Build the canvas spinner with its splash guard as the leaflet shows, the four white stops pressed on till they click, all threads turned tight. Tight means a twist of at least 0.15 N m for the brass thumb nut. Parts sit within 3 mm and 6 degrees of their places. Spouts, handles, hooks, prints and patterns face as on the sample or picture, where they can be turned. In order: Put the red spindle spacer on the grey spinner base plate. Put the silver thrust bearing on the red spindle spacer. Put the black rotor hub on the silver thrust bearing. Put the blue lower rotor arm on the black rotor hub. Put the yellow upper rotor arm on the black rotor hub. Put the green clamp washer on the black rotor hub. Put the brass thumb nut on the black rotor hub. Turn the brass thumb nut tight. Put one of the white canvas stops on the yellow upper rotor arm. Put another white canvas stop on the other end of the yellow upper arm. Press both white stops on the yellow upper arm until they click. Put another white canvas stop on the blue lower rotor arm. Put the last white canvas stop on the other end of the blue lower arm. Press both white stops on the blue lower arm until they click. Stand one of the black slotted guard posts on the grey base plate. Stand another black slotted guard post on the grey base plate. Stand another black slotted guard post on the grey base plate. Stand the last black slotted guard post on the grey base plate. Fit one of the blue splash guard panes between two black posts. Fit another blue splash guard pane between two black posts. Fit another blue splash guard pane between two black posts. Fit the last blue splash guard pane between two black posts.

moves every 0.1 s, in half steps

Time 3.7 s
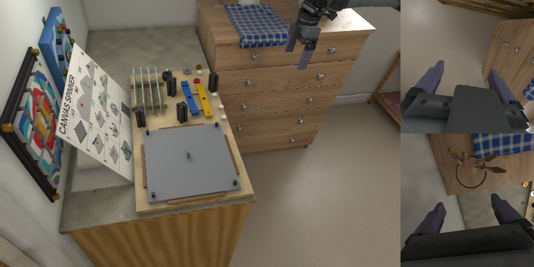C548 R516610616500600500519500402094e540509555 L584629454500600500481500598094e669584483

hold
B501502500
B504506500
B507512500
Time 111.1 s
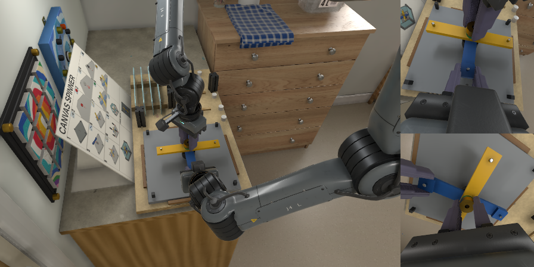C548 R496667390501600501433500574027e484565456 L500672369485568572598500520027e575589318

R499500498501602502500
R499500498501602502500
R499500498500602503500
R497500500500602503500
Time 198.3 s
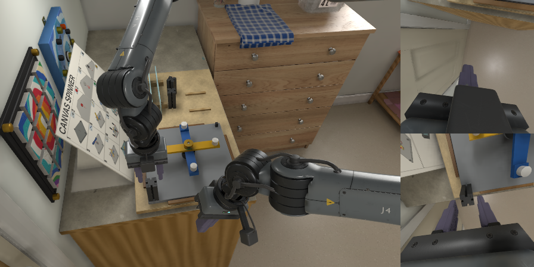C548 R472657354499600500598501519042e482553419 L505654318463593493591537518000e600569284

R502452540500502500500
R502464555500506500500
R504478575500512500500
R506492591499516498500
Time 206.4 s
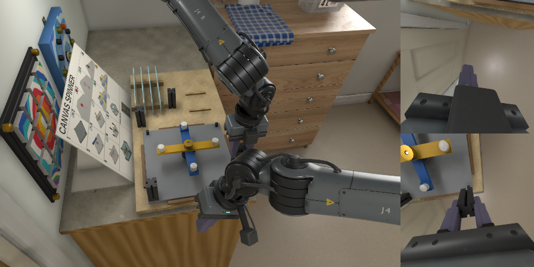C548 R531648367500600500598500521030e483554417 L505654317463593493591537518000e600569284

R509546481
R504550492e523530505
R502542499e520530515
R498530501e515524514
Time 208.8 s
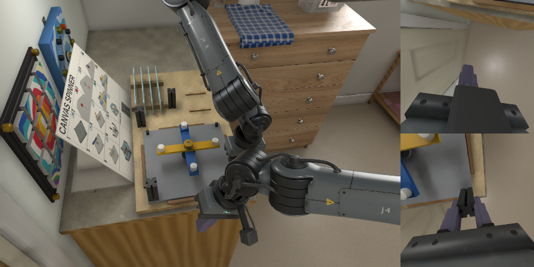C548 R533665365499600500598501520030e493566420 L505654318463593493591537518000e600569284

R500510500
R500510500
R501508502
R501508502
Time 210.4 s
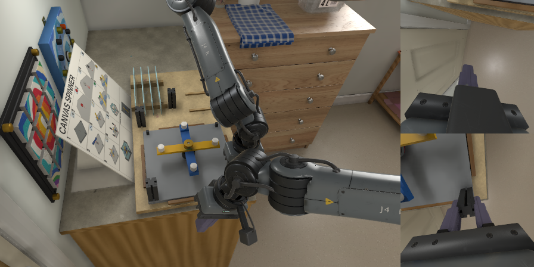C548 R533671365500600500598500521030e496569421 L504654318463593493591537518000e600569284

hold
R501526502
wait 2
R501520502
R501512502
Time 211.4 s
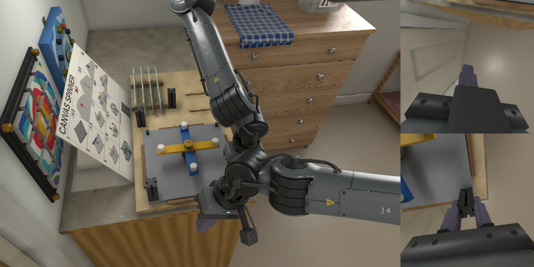C548 R533671365500600500598500520029e496570422 L505654318463593493591537518000e600569284

hold
hold
hold
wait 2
R499486498
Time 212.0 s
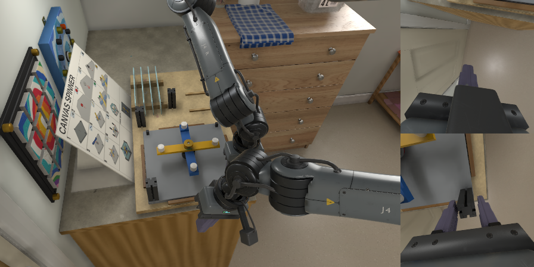C548 R533671365500600500598500520042e496569422 L505654318463593493591537518000e600569284

R500470500
R498452501
R496438505
R490434514e473480510
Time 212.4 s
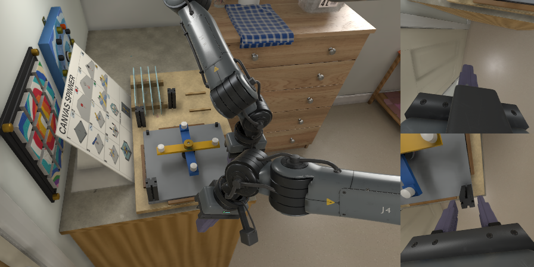C548 R533662365500600500598500520042e493568424 L505654318463593493591537518000e600569284

R484440526e460468509
R474452540e446454514
R466466556e441448524
R457484574500502500500e446460555
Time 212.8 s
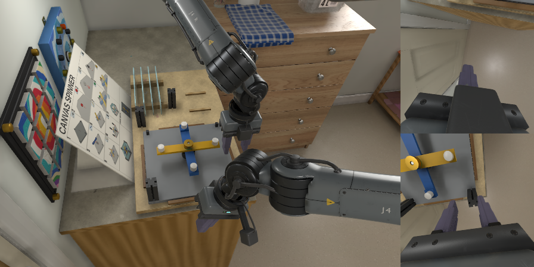C548 R527649374499600500598501520042e482558428 L505654318463593493591537518000e600569284

R449498587500504500500e455474586
R446504594e463476600
R444506594500502500500e470474607
R444508594500504500500e478472608
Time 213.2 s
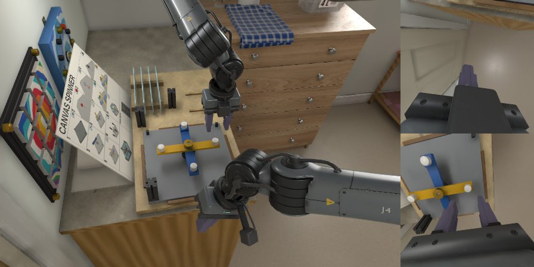C548 R515649394499600500598501518042e473552449 L505654318463593493591537518000e600569284

R445506595e486466608
R446506594502502499500e493464608
R445506592500502500503e501460605
R444508594500504500500e507456603
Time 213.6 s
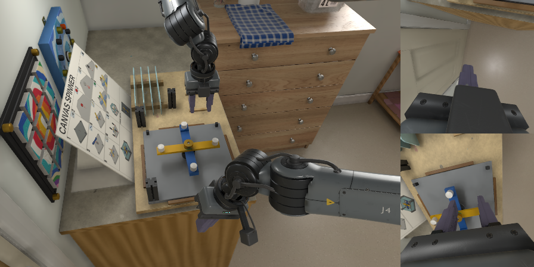C548 R505651412500600500599500516042e471544472 L505654318463593493591537518000e600569284

R442506595e516456599
R445506592500502500500
R445506592499502498500e541472596
R445506592500504500500e546476590
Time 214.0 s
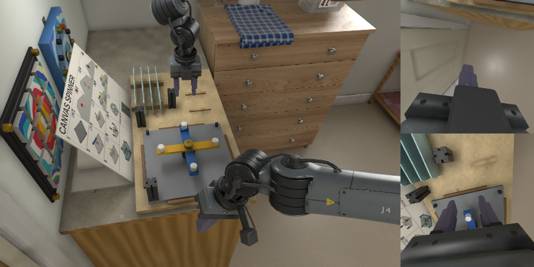C548 R490652435500600500599500513045e477536494 L505654318463593493591537518000e600569284

R447508591e538472571
R455514576500502500500e526476548
R465520559
R478534538
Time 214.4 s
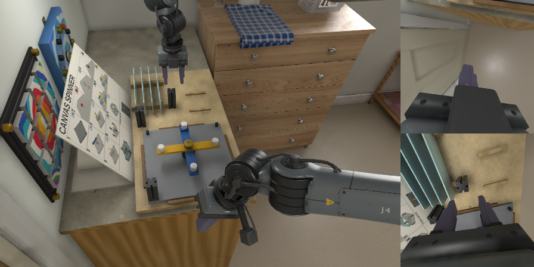C548 R480655452500600500599500512045e483531506 L505654318463593493591537518000e600569284

R486546525
R494542512
R500532503
R500518500
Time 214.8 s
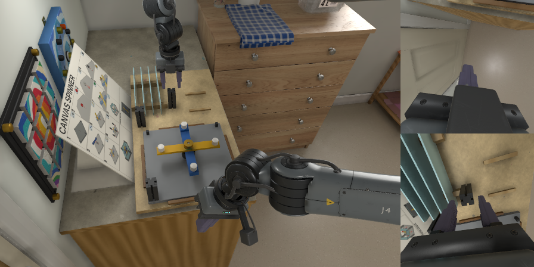C548 R478663456500600500599500512045e484536504 L505654318463593493591537518000e600569284

hold
hold
hold
R499510498500502500500
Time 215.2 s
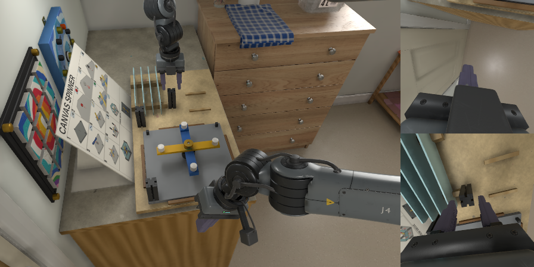C548 R478665456500600500599500512045e484536503 L505654318463593493591537518000e600569284

R499520498
R499530498
R500534500
R500532500
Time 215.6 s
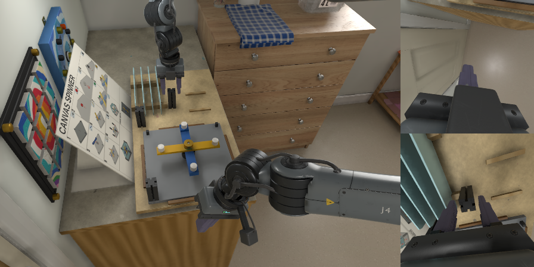C548 R478670456500600500599500511045e484540501 L505654318463593493591537518000e600569284

R500524500
R499512498
hold
R501500502
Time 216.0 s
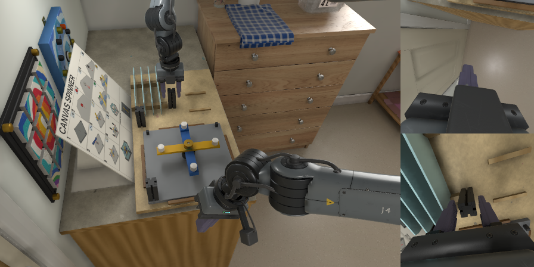C548 R478674455500600500599500511045e484542499 L505654318463593493591537518000e600569284

R501500502500500500460
R500500500500500500460
R500500500500500500460
hold
R500500500500500500467
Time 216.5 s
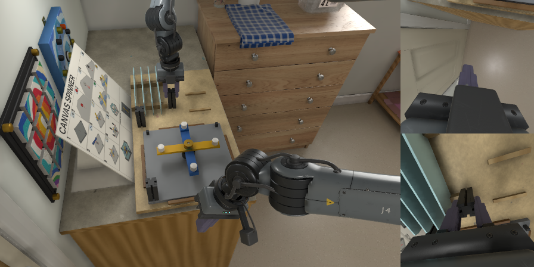C548 R478674455500600500599500511030e484542499 L505654318463593493591537518000e600569284

hold
hold
hold
R500488500
R500474500
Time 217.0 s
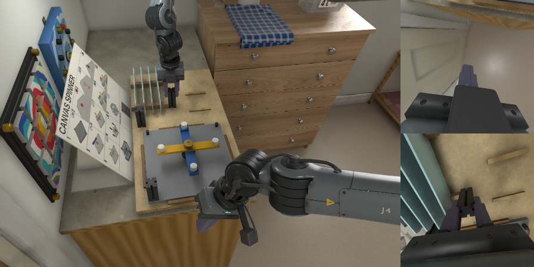C548 R478672455500600500599500511030e484542500 L505654318463593493591537518000e600569284

R499458498
R497444492
R492440486
R489442478
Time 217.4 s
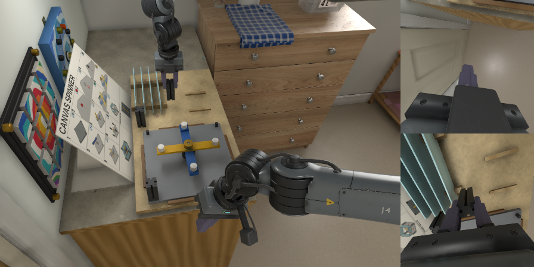C548 R477660453500600500599500511030e484536504 L505654318463593493591537518000e600569284

R485448464
R478454452500498500500
R468464434500496500500e462492456
R462474419500494500500e452496436
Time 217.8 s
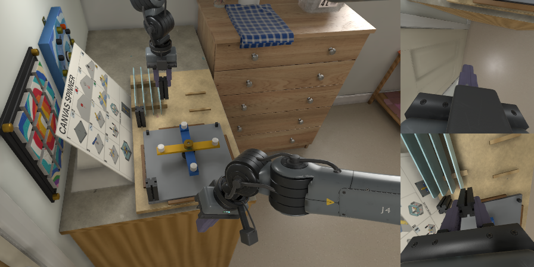C548 R471651441500600500599500513030e479532500 L505654318463593493591537518000e600569284

R459480411500494500500
R461484410500494500500
R463488416
R464494425500496500500
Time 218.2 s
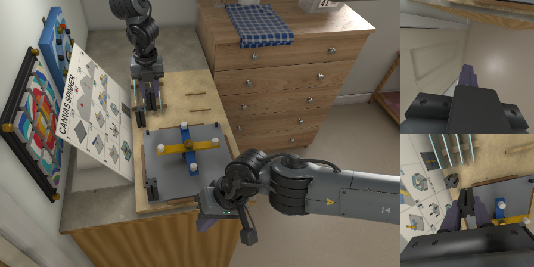C548 R464648424500600500599500516030e471534484 L505654318463593493591537518000e600569284

R473510441500496500500
R481528459
R491544480
R497548492
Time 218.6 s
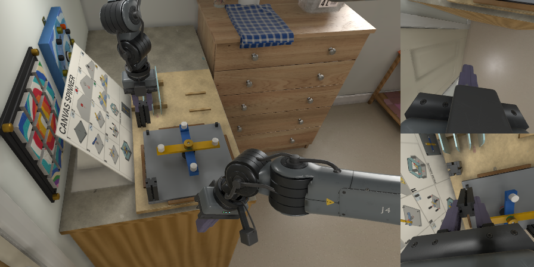C548 R459655414500600500598500518030e469539473 L505654318463593493591537518000e600569284

R500540500
R500528500e501510487
R498514501
hold
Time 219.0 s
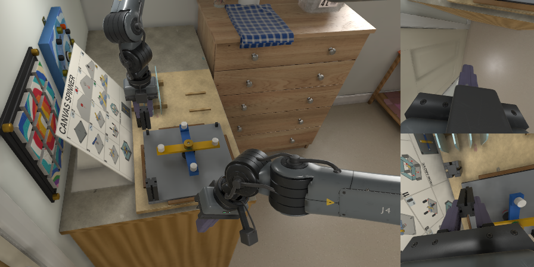C548 R459660414500600500598500518030e469542470 L505654318463593493591537518000e600569284

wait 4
R500502500
R502502499500498500500
R502504499
R500506500
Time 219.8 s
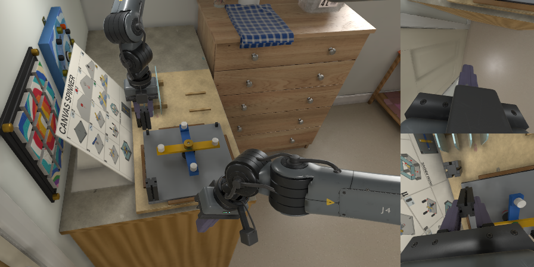C548 R460660414500600500598500519030e469542470 L505654318463593493591537518000e600569284

R500510500
R500510500
R500510500
R500510500
